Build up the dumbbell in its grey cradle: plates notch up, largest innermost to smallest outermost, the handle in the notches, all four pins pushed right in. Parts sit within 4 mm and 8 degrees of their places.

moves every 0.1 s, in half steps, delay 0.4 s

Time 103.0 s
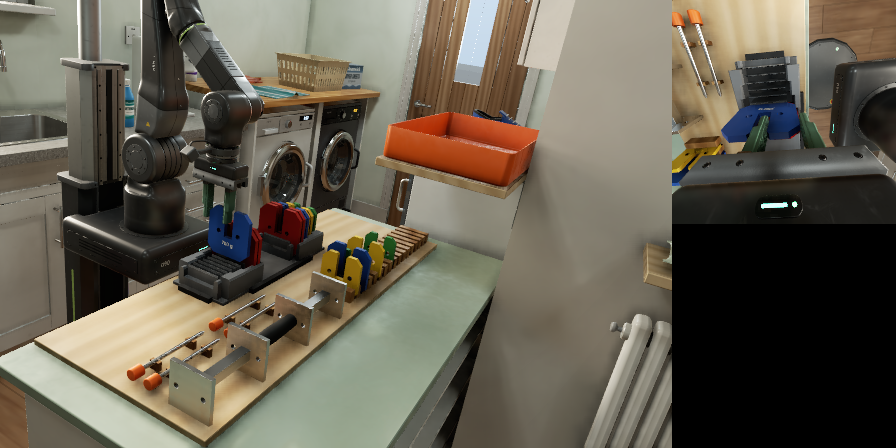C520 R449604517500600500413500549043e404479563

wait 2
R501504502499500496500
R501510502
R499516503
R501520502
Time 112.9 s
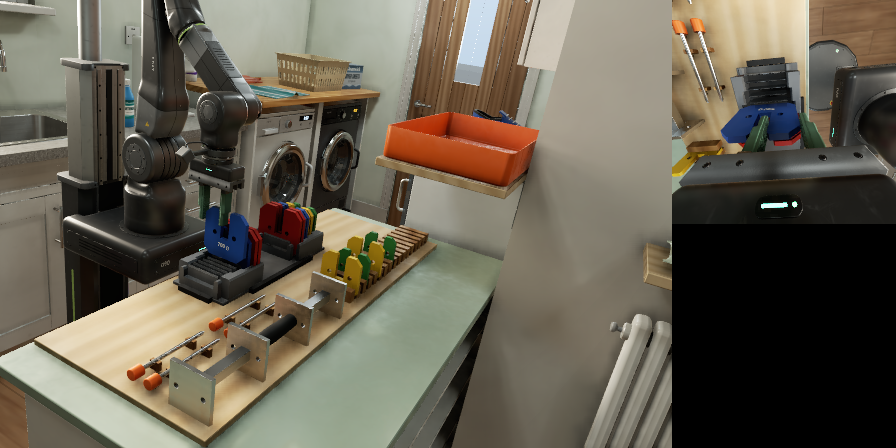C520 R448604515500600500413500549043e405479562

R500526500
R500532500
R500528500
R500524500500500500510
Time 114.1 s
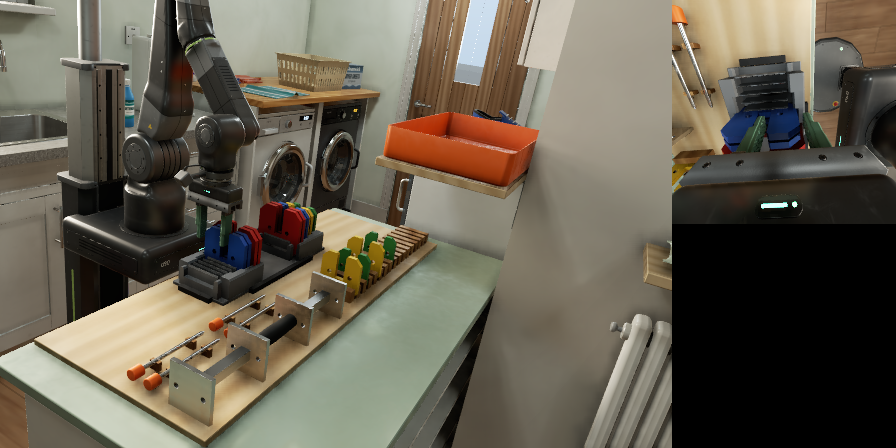C520 R448616515501600501413500549053e416480555

hold
R500484500
R500466500
R505450502
R515444505500500500497
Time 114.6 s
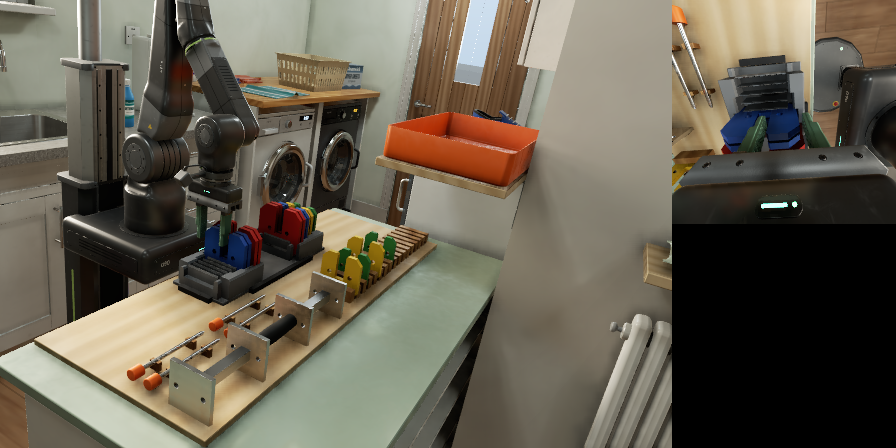C520 R448616515501600501413500549051e416480555

R534456515499500498500
R555476526
R576490537499500498500
R587498544499500496500
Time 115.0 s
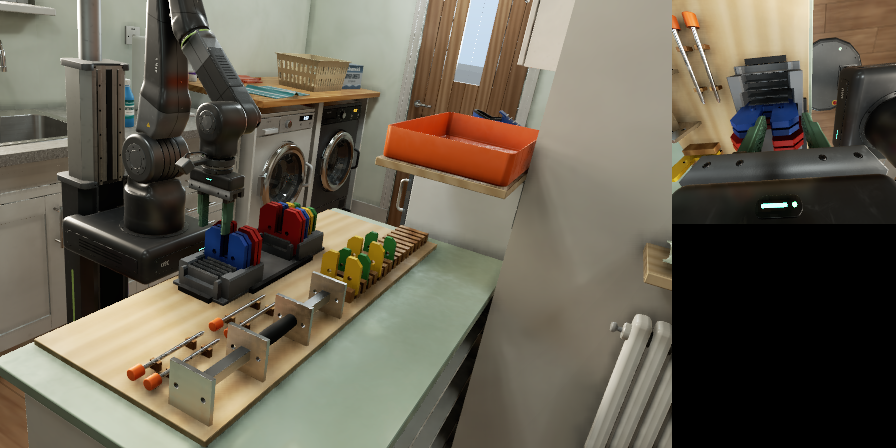C520 R450606515501600500413501549051e407479561

R592500546499500496500
R594500546499500496500
R594502546498500494500
R592502544498500494500
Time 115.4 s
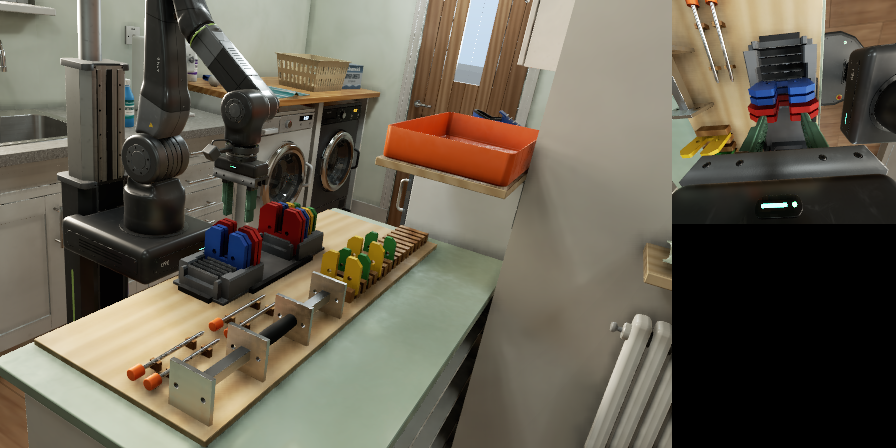C520 R465603523503600499413503549048e410479561

R592500544498500494500
R592500546500500494500
R592500546500500494500
R592500544499500496500
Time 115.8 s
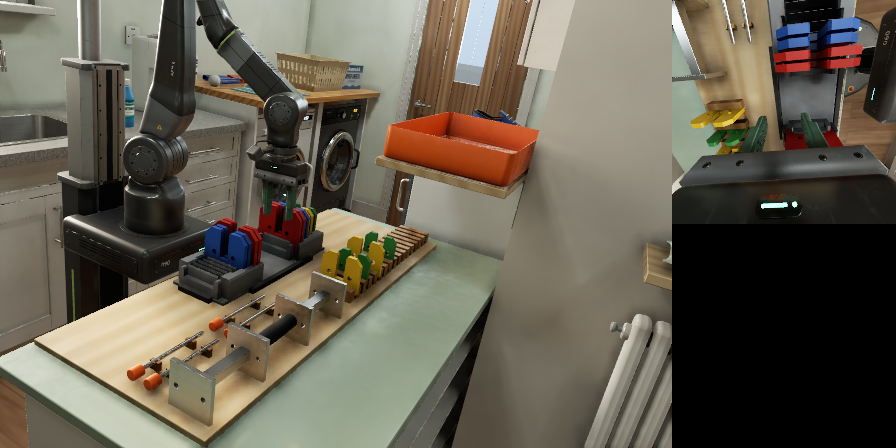C520 R486603532505600497413506549048e421480561

R592504540499500496500
R590510534499500496500
R576520520499500496500
R557530504
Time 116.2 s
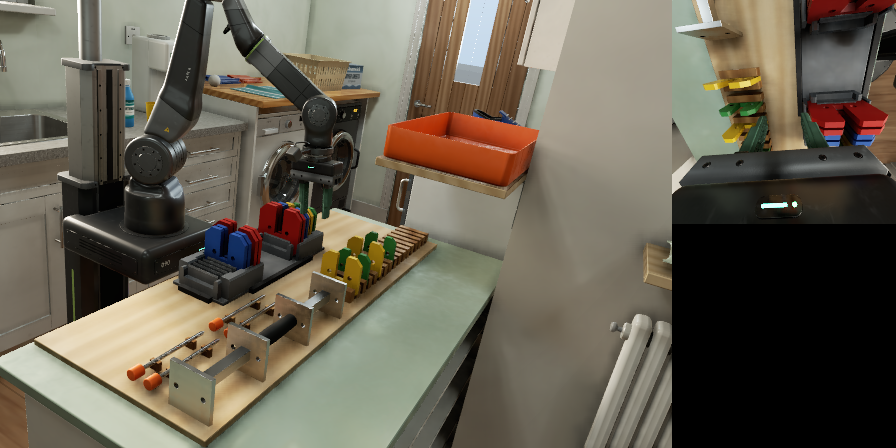C520 R506603542508600495413509549048e434484563

R538534492
R524532489501500497500
R512520491
R502510495
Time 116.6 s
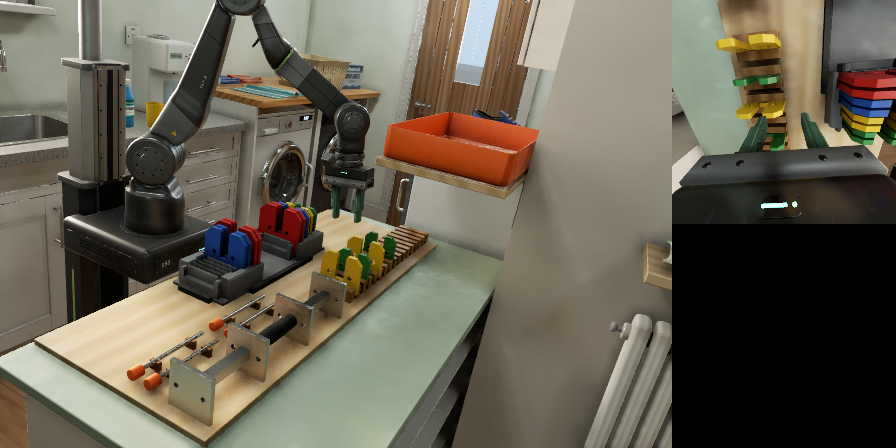C520 R523607547510599494413511549048e448489565

hold
hold
hold
R497500499
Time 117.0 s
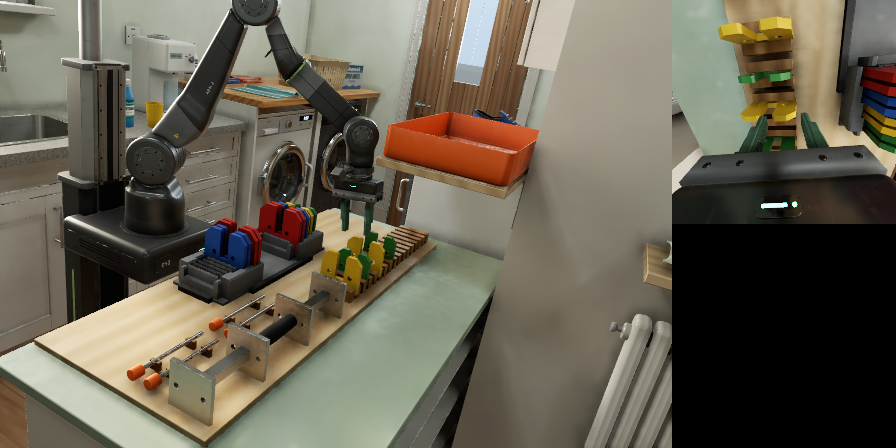C520 R527612545510599494413512549048e454492564

R497502499
R497510499
R497518497
R499528496
R501532497
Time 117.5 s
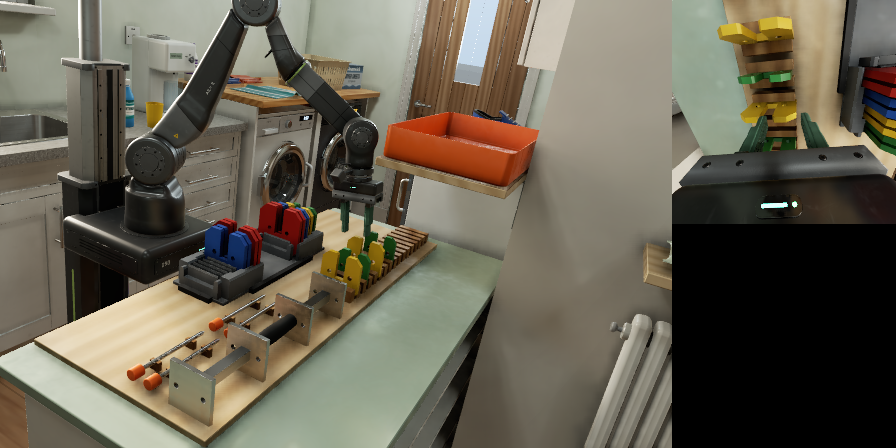C520 R527613545511599494413512549048e454492564

R501530497
R497520499499500498480
R491510504
R484500508
